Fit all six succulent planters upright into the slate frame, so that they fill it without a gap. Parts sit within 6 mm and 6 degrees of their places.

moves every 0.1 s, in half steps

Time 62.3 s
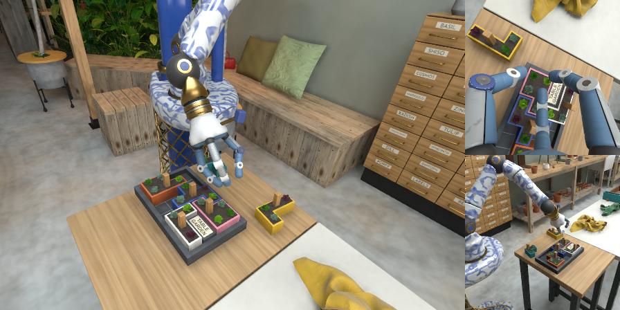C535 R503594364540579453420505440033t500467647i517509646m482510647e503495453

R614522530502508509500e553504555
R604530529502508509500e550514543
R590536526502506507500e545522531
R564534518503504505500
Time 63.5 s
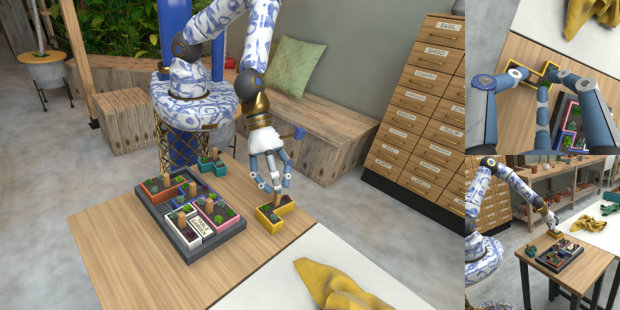C535 R531606371530583453416499445026t500470647i515508647m486508647e518501463

R499530498t500505500i496498500m505497500
R500534500t500505500i496498500m505497500
R499528502t500505500i496498500m505497500
R500518500t500505500i496497500m505497500
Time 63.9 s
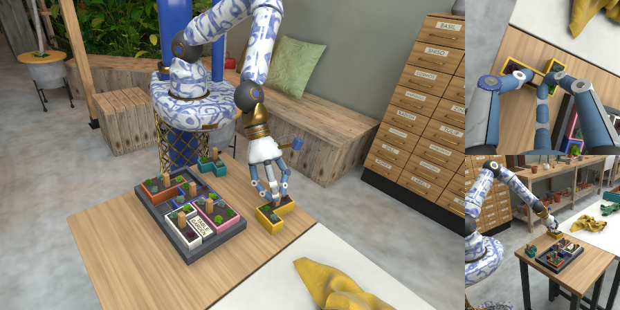C535 R531613371530583453416499445015t500476647i510506647m491505647e521505460

R498510499t500505500i496497500m505497500
Rt500499500i496497500m505497500
Rt500499500i495497500m501499500
Rt500506498i494497497m507496496
Rt500517493i483491488m517490487
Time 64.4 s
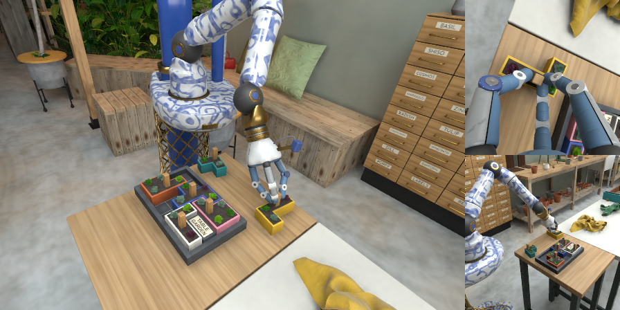C535 R530613371530583453416499446010t500476647i507503648m494503648e521506460

Rt500524488i475486478m527485477
Rt500525487i473485476m529483474
Rm528484475
R499494502500502500500
R493474504500506500500
